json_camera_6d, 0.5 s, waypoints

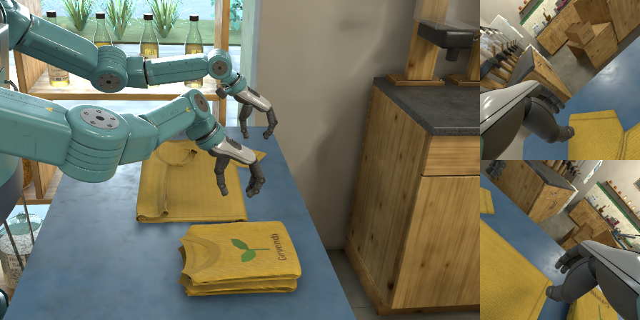R -6 65 1097, -3 89 45, 99 -3 12, 39, tips 15 20 124, 21 74 126, 4 74 125. L 46 -72 1378, -3 89 45, -99 3 -12, 39, tips 15 -20 124, 21 -74 125, 4 -74 125. Base. Camera 1417, 5 -89 -45
{"right": {"position": [-0.006, 0.065, 1.097], "rotation": [-0.116, -0.451, 0.885, 0.993, -0.027, 0.117], "gripper": 0.039, "thumb": [0.015, 0.020, 0.124], "index": [0.021, 0.074, 0.126], "middle": [0.004, 0.074, 0.125]}, "left": {"position": [0.046, -0.072, 1.378], "rotation": [0.118, 0.452, -0.884, -0.993, 0.028, -0.118], "gripper": 0.039, "thumb": [0.015, -0.020, 0.124], "index": [0.021, -0.074, 0.125], "middle": [0.004, -0.074, 0.125]}, "base": [0.000, 0.000, 0.000]}

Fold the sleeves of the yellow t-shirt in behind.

{"right": {"position": [-0.013, 0.110, 1.120], "rotation": [-0.116, -0.451, 0.885, 0.993, -0.026, 0.117], "gripper": 0.039, "thumb": [0.015, 0.020, 0.124], "index": [0.021, 0.073, 0.126], "middle": [0.004, 0.074, 0.125]}, "left": {"position": [0.042, -0.028, 1.403], "rotation": [0.118, 0.452, -0.884, -0.993, 0.028, -0.118], "gripper": 0.040, "thumb": [0.015, -0.020, 0.124], "index": [0.021, -0.074, 0.125], "middle": [0.004, -0.073, 0.125]}, "base": [0.000, 0.000, 0.000]}
